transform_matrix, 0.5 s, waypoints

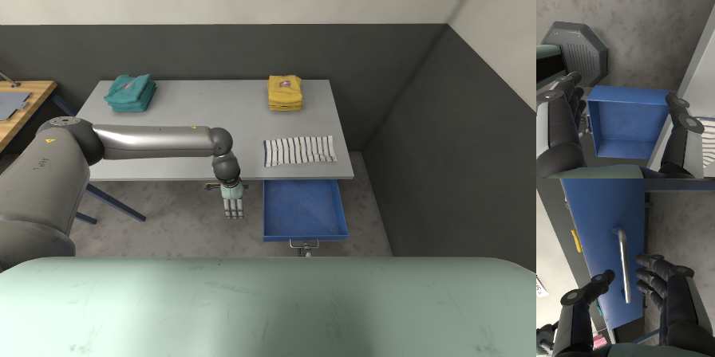R 270 -159 714, 94 -1 -34, -34 0 -94, 29, tips 0 -25 145, 23 23 146, 0 22 147, -23 23 147. L 425 122 885, -1 0 -100, 100 0 -1, 122, tips 0 70 145, 23 -69 147, 0 -69 147, -23 -69 147. Base. Head 0 60. Camera 119 1 1584, 50 0 -87, 0 -100 0
right matrix: -0.006 -0.340 0.941 0.270 -1.000 -0.003 -0.008 -0.159 0.006 -0.941 -0.340 0.714; gripper: 0.029; thumb: 0.000 -0.025 0.145; index: 0.023 0.023 0.146; middle: 0.000 0.022 0.147; ring: -0.023 0.023 0.147
left matrix: -0.004 1.000 -0.007 0.425 1.000 0.004 0.000 0.122 0.000 -0.007 -1.000 0.885; gripper: 0.122; thumb: 0.000 0.070 0.145; index: 0.023 -0.069 0.147; middle: 0.000 -0.069 0.147; ring: -0.023 -0.069 0.147
base: 0.000 0.000 0.000
head: 0.001 1.050

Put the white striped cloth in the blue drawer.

right matrix: 0.001 -0.513 0.858 0.250 -1.000 -0.003 -0.001 -0.158 0.003 -0.858 -0.513 0.727; gripper: 0.031; middle: 0.000 0.024 0.147; ring: -0.023 0.024 0.147
left matrix: -0.004 1.000 -0.006 0.425 1.000 0.004 0.001 0.122 0.001 -0.006 -1.000 0.885; thumb: 0.000 0.071 0.145
head: 0.002 1.047
